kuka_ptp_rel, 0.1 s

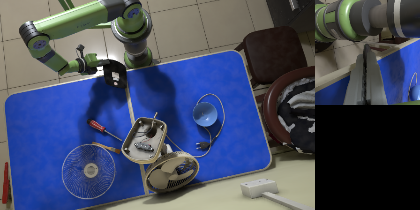R joints 60 68 114 -9 54 -105, 90 -128 50, -32 68 -66, -29 59 75, 2. Camera 525 87 1193, -19 1 -98, 4 100 0

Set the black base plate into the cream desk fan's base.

PTP_REL {A1 0.02, A2 -0.31, A3 0.27, A4 -0.04, A5 0.05, A6 -0.01}
GRIP(1.9)
